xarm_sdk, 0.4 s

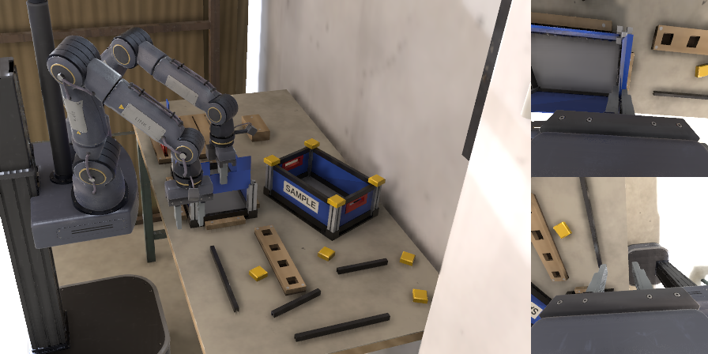R 260 -423 146, 0 1 -100, -100 0 0, 45. L 402 -226 129, 2 0 -100, -1 -100 0, 3. Base. Camera 6 -1636 1086, 29 79 -54, 95 -32 4
right.set_servo_cartesian([260.1, -423.3, 146.4, 179.8, 0.3, -90.0])
right.set_gripper_position(345)
left.set_servo_cartesian([401.7, -226.4, 129.0, 180.0, -0.9, -0.4])
left.set_gripper_position(25)
base.move(0.0, 0.0, 0.0)

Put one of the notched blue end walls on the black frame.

right.set_servo_cartesian([260.4, -423.4, 146.2, 179.8, 0.3, -90.0])
left.set_servo_cartesian([402.5, -226.1, 69.1, 180.2, -0.3, -0.4])
left.set_gripper_position(2)
base.move(-0.1, -0.1, 0.0)
